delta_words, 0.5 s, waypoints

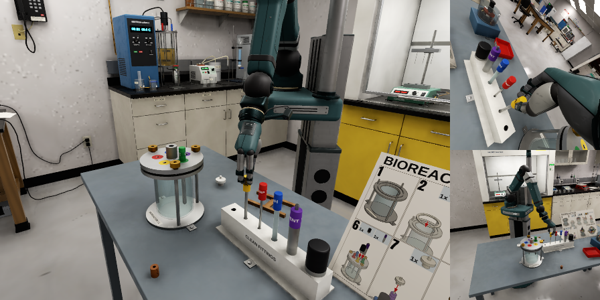R 60 295 601, 0 100 0, -36 0 -93, 11, tips 15 34 125, 24 58 126, 6 60 126. Base. Camera 478, 0 35 94, 100 -1 0

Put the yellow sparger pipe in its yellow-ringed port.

R up 60 tipaway 0 close 11t501514496i499495498m500493497 B500500500
